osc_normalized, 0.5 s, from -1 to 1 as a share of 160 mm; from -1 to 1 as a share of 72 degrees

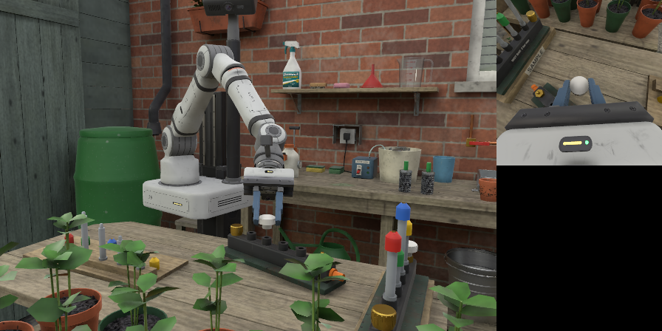R 398 671 138, 62 43 -66, 59 -81 2, 34. Camera 1053 1165 373, -76 -63 -15, -64 77 1

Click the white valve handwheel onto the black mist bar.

[-0.237, 0.579, 0.072, -0.002, 0.005, 0.071, 1.00]
